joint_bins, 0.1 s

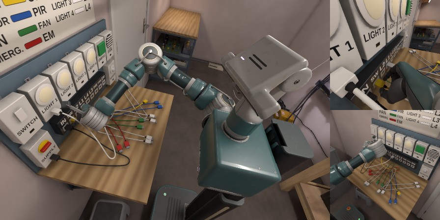R joints 107 20 -124 95 -124 84 -5, 661 -96 134, 61 11 -78, 19 -98 0, 10, tips 13 32 123, 15 69 126, 7 45 62, -10 43 56, -22 42 51. Torso joints 701. Base. Camera 253 312 738, 3 -71 -71, -97 -19 15

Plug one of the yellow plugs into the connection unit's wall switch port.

134 128 129 140 136 139 139 35 128 126 128 128 127 127 128 127 130 128 128 129 128 128 128 129 128 128 128
